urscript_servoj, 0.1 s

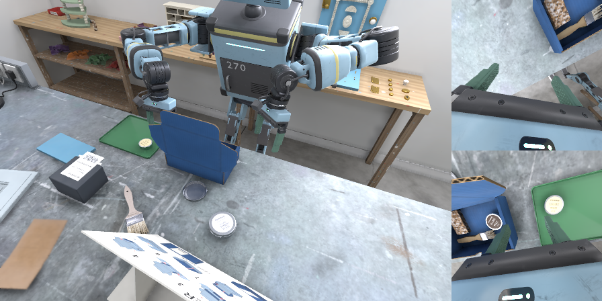R joints 115 33 -91 90 85 -85 57, 573 -165 109, 17 1 -98, 1 -100 -1, 71. L joints 145 44 -123 110 100 -66 15, 506 217 143, 22 -5 -97, -69 -71 -12, 110. Torso joints 450. Base. Camera 1161 339 698, -67 -28 -69, -40 92 2
servoj([2.0072, 0.5744, -1.5824, 1.5683, 1.4832, -1.4920, 0.9927]) # right
rq_move(90) # right
servoj([2.5253, 0.7661, -2.1390, 1.9252, 1.7453, -1.1473, 0.2680]) # left
rq_move(1) # left
set_torso([0.450])
set_base([0.000, 0.000, 0.0000])

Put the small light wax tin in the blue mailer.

servoj([1.9855, 0.6968, -1.5896, 1.5999, 1.4724, -1.4720, 0.9037]) # right
rq_move(81) # right
servoj([2.5236, 0.7651, -2.1399, 1.9246, 1.7447, -1.1468, 0.2685]) # left
rq_move(0) # left
